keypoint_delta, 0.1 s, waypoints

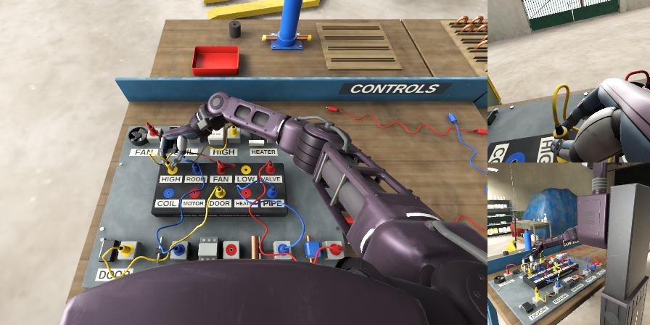R -197 519 275, -30 60 -74, -94 -3 35, 4, tips 14 27 104, 13 51 105, 6 38 53, -9 36 47, -18 35 43. Base. Head 0 62. Camera 608, 0 88 47, 100 0 0

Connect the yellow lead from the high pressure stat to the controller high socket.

R502502500492496500500496497t501511496i502489496m500499501r500499500l501499500 B500500500 E501500
